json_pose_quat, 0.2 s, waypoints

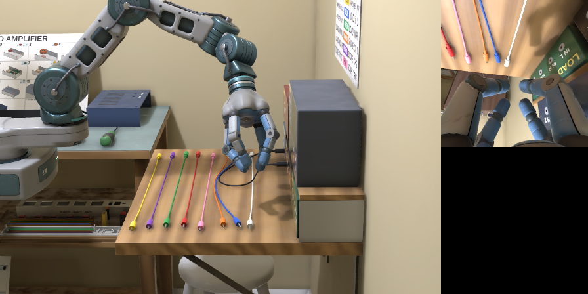R 680 -205 125, 14 -58 -80, 82 -39 43, 29, tips 0 -24 157, 24 0 158, 0 24 158, -24 0 158. Base. Camera 670 -1697 604, -4 96 -29, 100 3 -2
{"arm": {"position": [0.680, -0.205, 0.125], "rotation": [0.304, 0.830, 0.459, -0.086], "gripper": 0.029, "thumb": [0.000, -0.024, 0.157], "index": [0.024, 0.000, 0.158], "middle": [0.000, 0.024, 0.158], "ring": [-0.024, 0.000, 0.158]}, "base": [0.000, 0.000, 0.000]}

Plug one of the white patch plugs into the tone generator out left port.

{"arm": {"position": [0.673, -0.252, 0.081], "rotation": [0.295, 0.875, 0.366, -0.117], "index": [0.024, 0.000, 0.157], "ring": [-0.025, 0.000, 0.158]}}
